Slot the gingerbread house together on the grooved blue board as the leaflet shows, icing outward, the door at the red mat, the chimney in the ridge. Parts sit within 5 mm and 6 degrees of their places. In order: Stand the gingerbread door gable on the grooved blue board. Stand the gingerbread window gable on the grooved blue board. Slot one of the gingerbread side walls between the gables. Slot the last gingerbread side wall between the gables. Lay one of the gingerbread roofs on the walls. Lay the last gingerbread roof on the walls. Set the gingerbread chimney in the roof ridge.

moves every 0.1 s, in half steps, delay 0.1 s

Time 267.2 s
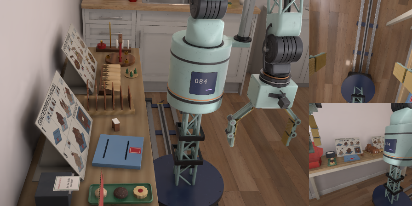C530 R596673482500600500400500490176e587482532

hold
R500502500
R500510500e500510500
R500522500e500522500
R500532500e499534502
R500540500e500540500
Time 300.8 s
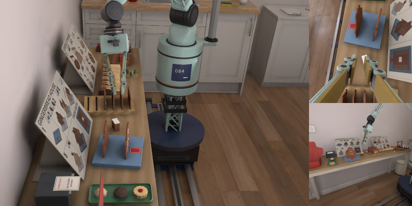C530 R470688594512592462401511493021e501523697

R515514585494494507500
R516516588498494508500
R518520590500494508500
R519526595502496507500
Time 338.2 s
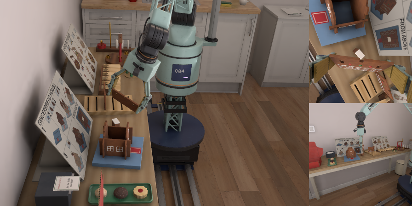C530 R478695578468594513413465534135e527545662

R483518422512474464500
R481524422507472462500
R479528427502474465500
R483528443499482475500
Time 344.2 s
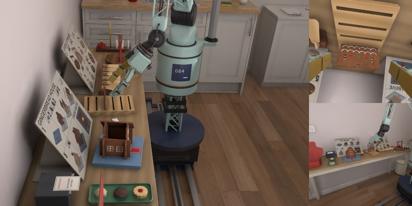C530 R457710636437577489516498401158e521531677

R496506501
hold
hold
hold
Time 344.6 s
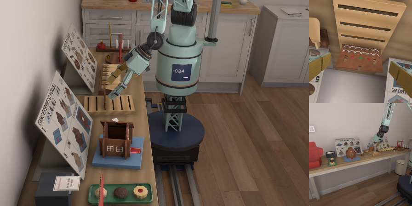C530 R456711636437577490515500401158e520533676

R494506498
R488514497500498500500
R480524496
R476528497
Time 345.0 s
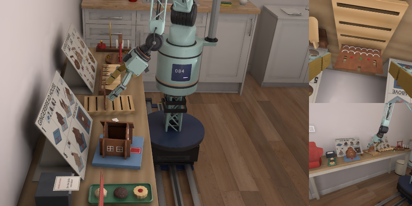C530 R454713636437577490516500401158e518534675

R474530497
R478528496
R485518496
R490512499
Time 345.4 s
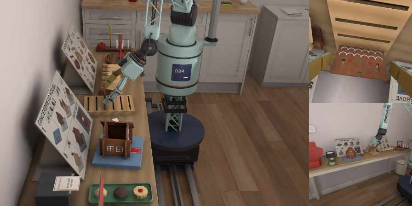C530 R449720635437577490516500401158e513540671

hold
R498502499
hold
R500500500500500500468
hold
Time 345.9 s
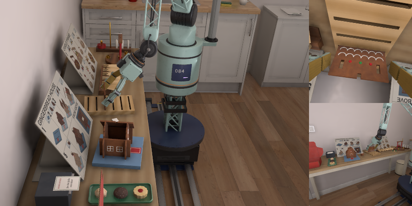C530 R448721635437577490516500401158e512541670

hold
hold
hold
hold
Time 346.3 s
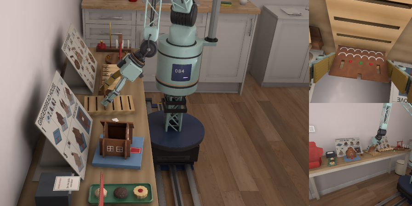C530 R448721635437577490516500401136e512541670

hold
hold
R500494500
R500486500
R500474500
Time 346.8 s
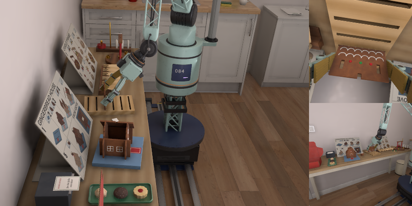C530 R448720635437577490516500401135e512541670

R501464498
R501450488496500501500
R504440472493498504500
R508436450490496505500
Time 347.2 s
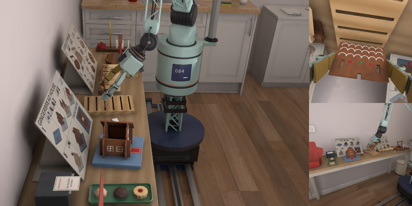C530 R448711633436576488516498401135e514535676

R510434428486498504500
R513432412479504500500
R516430401473512494500
R518436395465524486500
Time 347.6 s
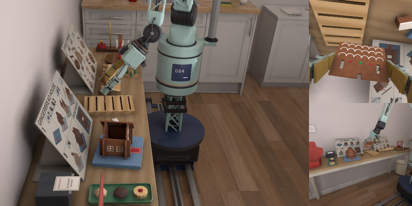C530 R450698619435574481516489402135e521528681

R516440392461534476500
R517446390456542471500
R517450390456546466500
R516456394457546467500
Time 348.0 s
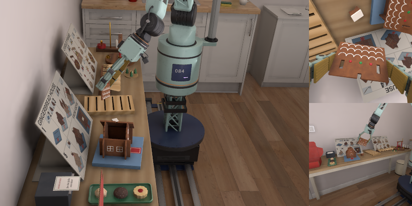C530 R454685596441578478486463408135e525525684

R514462400461546470500
R514470402465546471500
R513476404468548472500
R513480404473548471500
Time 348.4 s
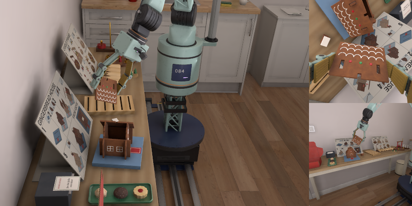C530 R459676571452585476440449439135e524528680

R516486401478550469500
R519492397483550464500
R520504393486546461500
R520514393487542459500
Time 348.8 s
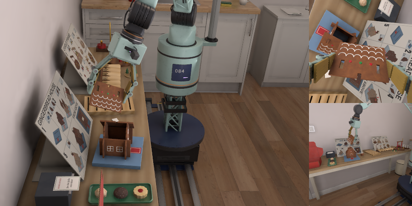C530 R462673552464591481413459470135e521539669

R521528398489534459500
R523542407490526462500
R521570427494518469500
R521596454498510477500
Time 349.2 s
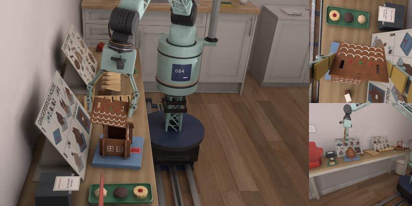C530 R468677531486598484401486498135e513562652

R517602490502504484500
R509588526507500491500
R503562540507500496500
R500544535507502498500
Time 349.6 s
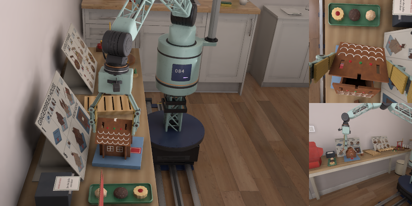C530 R472698528498599488400499503135e509577644

R499524525
R498514514504500499500
hold
R499502502502500499500
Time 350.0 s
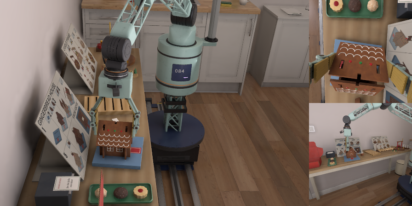C530 R472703532499600490400499504135e508577645

hold
R500502500
hold
R502502501498498499500
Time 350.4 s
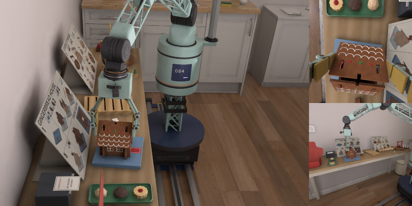C530 R472703532500600492400500504135e507578644

R503502503
R501504504498498499500
R500506506
R500508508
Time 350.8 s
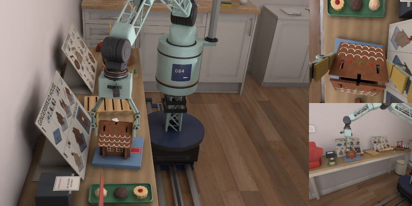C530 R472704533500600490400500502135e507577645

R500506508
R500508508
R502508509
R500508506
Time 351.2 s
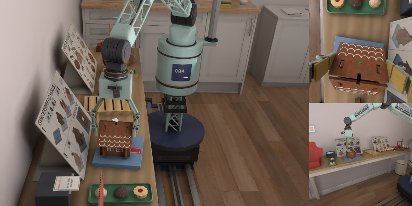C530 R472706535500600490400500502135e507575646

R501504504
hold
hold
R499502502500500500516
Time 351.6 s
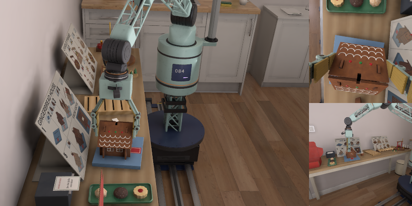C530 R472707536500600490400500502135e507575646

hold
hold
hold
hold
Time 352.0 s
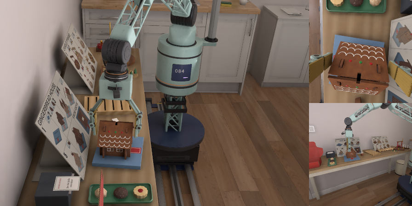C530 R472707536500600490400500502151e507574646

hold
R500494500
R500486500
R499474502
R501464504
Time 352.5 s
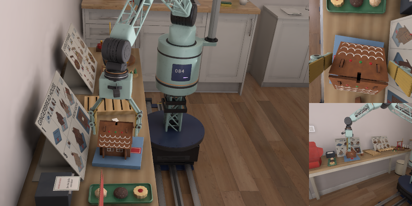C530 R472706536500600490400500502151e507574647

R500452506499498504500
R500444508497494510496
R498434514496482522500
R494434527496472534479
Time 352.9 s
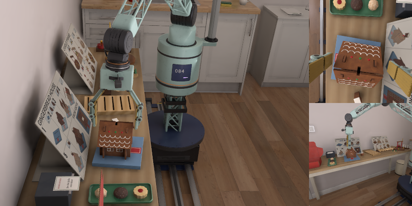C530 R472698537498599489400498501151e509566650

R491456547498462543500
R490486564501454546474
R493516569508448544500
R497532568513444541467
